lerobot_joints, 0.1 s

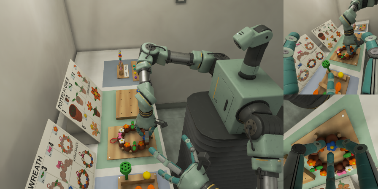R joints 102 10 -103 100 127 -92 86, 446 21 69, 0 0 -100, 88 48 0, 29, tips 0 -22 146, 19 11 147, -20 11 147. L joints 12 52 31 124 -86 80 -125, 407 291 294, 52 -85 -7, -82 -52 23, 142, tips 0 82 147, 71 -41 147, -71 -41 147. Torso joints 252. Base. Camera 515 683 871, -6 -77 -63, -100 9 -1
{"right_j1.pos": 101.7, "right_j2.pos": 10.1, "right_j3.pos": -103.4, "right_j4.pos": 99.5, "right_j5.pos": 127.1, "right_j6.pos": -91.7, "right_j7.pos": 85.5, "right_grip.pos": 20, "right_thumb_x.pos": 0.0, "right_thumb_y.pos": -22.1, "right_thumb_z.pos": 146.2, "right_index_x.pos": 19.3, "right_index_y.pos": 11.0, "right_index_z.pos": 146.7, "right_middle_x.pos": -20.0, "right_middle_y.pos": 10.9, "right_middle_z.pos": 146.8, "left_j1.pos": 12.2, "left_j2.pos": 51.6, "left_j3.pos": 30.9, "left_j4.pos": 123.7, "left_j5.pos": -85.9, "left_j6.pos": 80.4, "left_j7.pos": -124.6, "left_grip.pos": 100, "left_thumb_x.pos": 0.0, "left_thumb_y.pos": 82.0, "left_thumb_z.pos": 146.6, "left_index_x.pos": 71.1, "left_index_y.pos": -41.0, "left_index_z.pos": 146.5, "left_middle_x.pos": -71.1, "left_middle_y.pos": -41.0, "left_middle_z.pos": 146.5, "t1.pos": 251.5, "forward.pos": 0.0, "left.pos": 0.0, "turn_left.pos": 0.0}

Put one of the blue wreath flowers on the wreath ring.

{"right_j1.pos": 102.7, "right_j2.pos": 11.4, "right_j3.pos": -103.5, "right_j4.pos": 100.5, "right_j5.pos": 128.1, "right_j6.pos": -92.3, "right_j7.pos": 85.2, "right_grip.pos": 27, "right_thumb_x.pos": 0.0, "right_thumb_y.pos": -25.8, "right_thumb_z.pos": 146.1, "right_index_x.pos": 23.6, "right_index_y.pos": 13.6, "right_index_z.pos": 146.8, "right_middle_x.pos": -24.3, "right_middle_y.pos": 13.5, "right_middle_z.pos": 146.8, "left_j1.pos": 12.2, "left_j2.pos": 51.6, "left_j3.pos": 30.8, "left_j4.pos": 123.8, "left_j5.pos": -86.0, "left_j6.pos": 80.3, "left_j7.pos": -124.5, "left_grip.pos": 100, "left_thumb_x.pos": 0.0, "left_thumb_y.pos": 82.0, "left_thumb_z.pos": 146.6, "left_index_x.pos": 71.1, "left_index_y.pos": -41.0, "left_index_z.pos": 146.5, "left_middle_x.pos": -71.1, "left_middle_y.pos": -41.0, "left_middle_z.pos": 146.5, "t1.pos": 251.5, "forward.pos": 0.1, "left.pos": 0.1, "turn_left.pos": 0.0}
